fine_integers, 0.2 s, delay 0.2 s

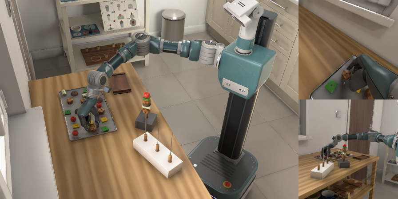R 656 -392 781, 4 35 -94, 99 -16 -2, 17, tips 15 23 125, 15 67 126, 6 44 74, -10 40 66, -21 39 60. Base. Camera 1335 469 1820, -61 -48 -63, -63 78 2
65596,-39162,78078,-21894,-18607,-3790,1742,1493,2301,12462,1508,6731,12603,647,4355,7402,-1005,4003,6583,-2112,3918,5974,0,0,0

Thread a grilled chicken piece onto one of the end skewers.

65626,-39226,78464,-21892,-18608,-3792,152,1603,3124,12334,1600,5913,12442,653,4368,6881,-1000,3997,6054,-2035,4028,5554,3,11,-2
